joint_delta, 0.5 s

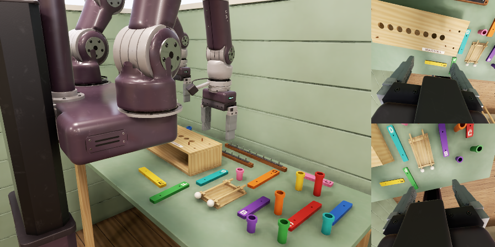R joints -19 19 27 119 0 15 19, 335 -96 1029, 0 0 -100, 0 -100 0, 94. L joints 10 29 18 101 0 33 -10, 441 257 1059, 0 0 -100, 0 -100 0, 94. Torso joints 843. Base. Camera -211 -680 1298, 56 77 -30, 81 -59 0

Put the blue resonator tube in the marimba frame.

R501499500501500499499500 L499499500501500500501500 B575577518
